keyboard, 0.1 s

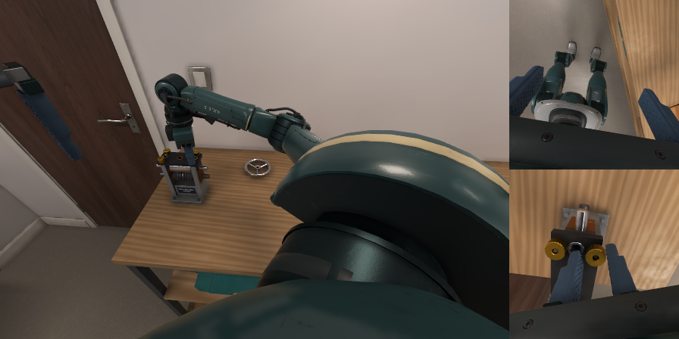R -199 374 482, 0 100 1, 30 1 -95, 28. L -242 125 130, 0 100 0, 58 0 81, 110. Base. Head -54 41. Camera 570, 0 66 75, 100 0 0

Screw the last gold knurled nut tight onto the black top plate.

R> r1 q13
